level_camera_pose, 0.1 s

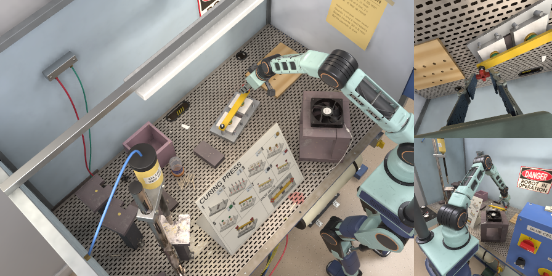R 20 1626 1206, -34 88 33, -70 0 -71, 37. Base. Camera 1746, -8 86 51, 100 9 0
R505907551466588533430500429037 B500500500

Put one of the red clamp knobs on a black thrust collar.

R505907551466588533430500429027
